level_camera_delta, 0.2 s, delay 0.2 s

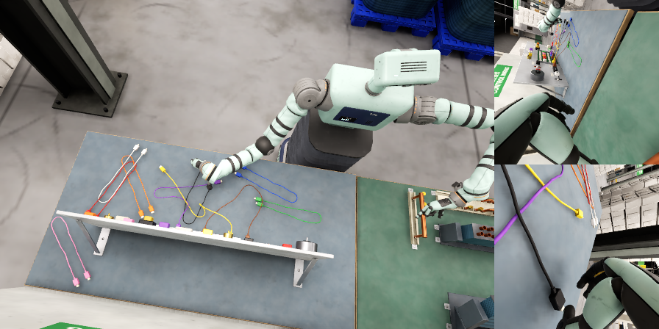R -143 1260 478, 18 87 46, -93 0 37, 18, tips 14 18 90, 14 60 91, 5 37 62. L 843 1117 202, 1 87 -50, 100 0 2, 61, tips 13 11 103, 13 -89 104, 6 -36 62. Base. Camera 1290, 6 93 35, 100 -6 0

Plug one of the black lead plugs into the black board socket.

R502530501500499500492t500504499i500495500m500499499 L500500500500500500499t500500500i500500500m500500500 B500500500
